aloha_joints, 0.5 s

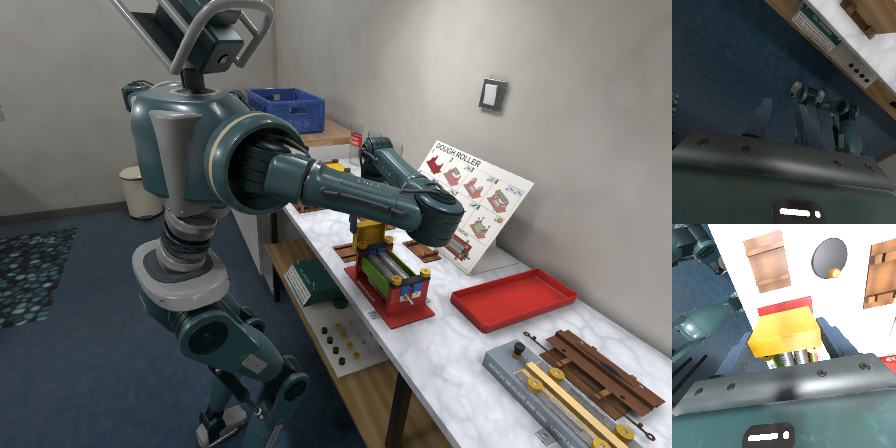R joints 72 51 -75 121 -99 96 -7, 380 -185 136, -1 1 -100, 97 -26 -1, 85. L joints 92 96 -90 139 -89 91 -130, 272 350 175, 1 0 -100, 13 -99 0, 34. Torso joints 401. Base. Camera -242 -773 597, 57 67 -48, 77 -63 4
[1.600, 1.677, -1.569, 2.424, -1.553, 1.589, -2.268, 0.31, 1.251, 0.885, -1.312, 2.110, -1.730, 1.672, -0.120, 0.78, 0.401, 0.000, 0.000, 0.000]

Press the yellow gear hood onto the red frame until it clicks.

[1.600, 1.677, -1.569, 2.424, -1.553, 1.589, -2.267, 0.31, 1.222, 0.903, -1.326, 2.112, -1.762, 1.643, -0.134, 0.69, 0.401, 0.000, 0.000, 0.000]
